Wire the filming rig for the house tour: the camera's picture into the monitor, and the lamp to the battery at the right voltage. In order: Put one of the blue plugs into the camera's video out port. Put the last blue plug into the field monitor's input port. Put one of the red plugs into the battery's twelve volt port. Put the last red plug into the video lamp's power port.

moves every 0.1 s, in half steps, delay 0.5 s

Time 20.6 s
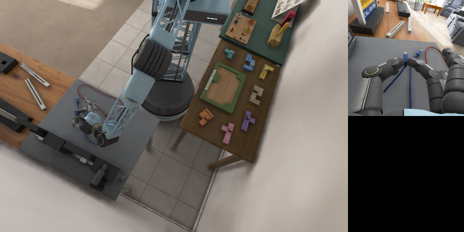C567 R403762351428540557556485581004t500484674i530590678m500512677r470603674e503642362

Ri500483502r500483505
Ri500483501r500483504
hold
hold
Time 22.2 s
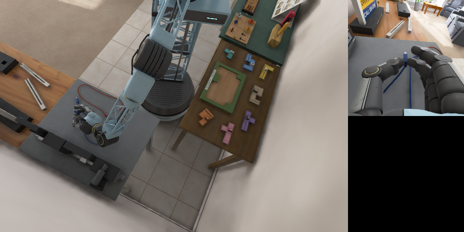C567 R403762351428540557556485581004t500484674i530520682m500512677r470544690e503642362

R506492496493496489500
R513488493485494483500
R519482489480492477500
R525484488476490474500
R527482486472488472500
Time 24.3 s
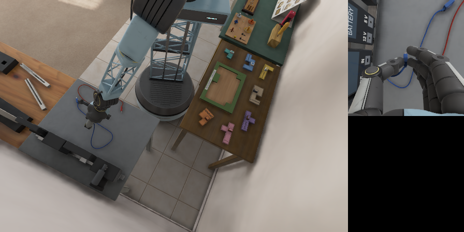C567 R426754338459590487531527591004t500484675i530510678m500512677r470531689e508590367

R540504473464486496500
R538506469464486500500
R538508471464484500500
R536508470462484501500
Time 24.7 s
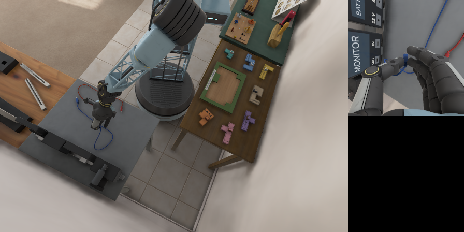C567 R435753333468587463527546585004t500484675i530510678m500512677r470531689e521596363

R534510470462484501500
R530510470462484503500
R526510470464482504500
R522512471464484505500e472576498
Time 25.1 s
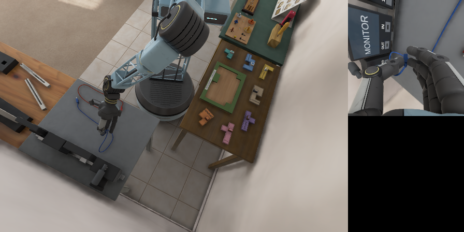C567 R443753327475578443521562575004t500484675i530510678m500512677r470531689e525604360

R520514471464484505500e468578500
R518512471462484505500
R514512473464484505500
R512512477466486506500
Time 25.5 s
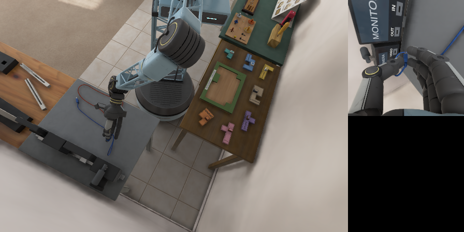C567 R450754321481561423513579559004t500484675i530510678m500512677r470531689e525617358

R507512480472490506500
R505508488480494503500
R502504494490496501500
R500500498
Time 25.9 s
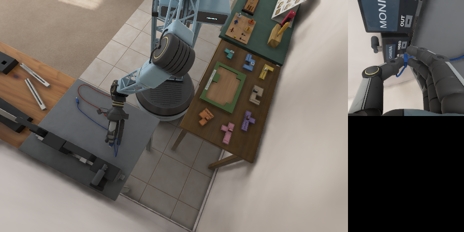C567 R455755314490536407504593536004t500484675i530510678m500512677r470531689e520631358

hold
hold
hold
Ri500499499r500502499
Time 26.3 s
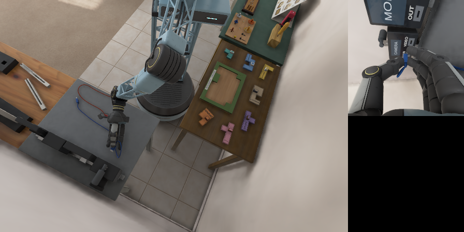C567 R457756310495519402498598519004t500484675i530510678m500512677r470531689e515644360

Rr500495498
Rr500494498
Rr500492498
Rr500493498
Rr500494498
Rr500495498
hold
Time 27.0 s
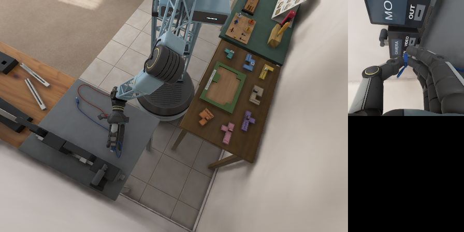C567 R457757309497516401498599516004t500484675i530509677m500512677r470531688e515645360

hold
Rr500496498
hold
Rr500496497
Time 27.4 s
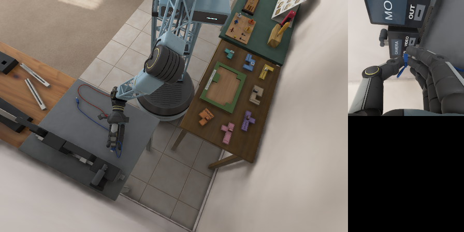C567 R457757309497516401498599516004t500484675i530508677m500512677r470522685e515645360

Rr500496497
Rr500496497
Rr500496497
hold
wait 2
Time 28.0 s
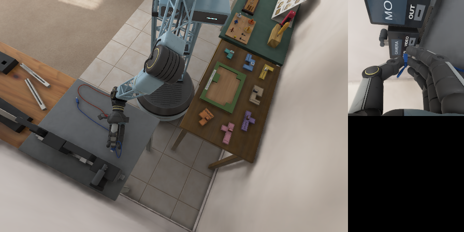C567 R457757309497516401498599516004t500484675i530508677m500512677r470514681e515645360

R498504498
R495508492
R488522477502498498500e484514505
R479532462504496498500
R477532458
R481522463502498498500
R490510477
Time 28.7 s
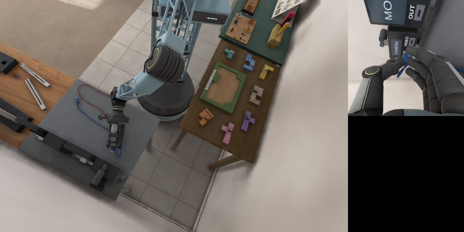C567 R457757309497516401498599516004t500484675i530508677m500512677r470510678e515645360

R493504489
hold
hold
hold
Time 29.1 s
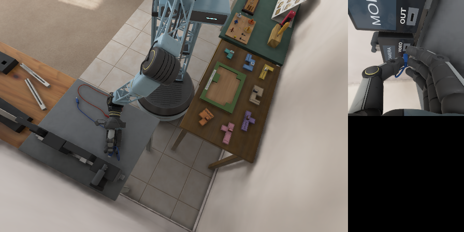C567 R453763302499517402499598517004t500484675i530509677m500512677r470510678e511649361

R500498498500500502500
R498498496
R497500492502502502500
R495500490502502502500
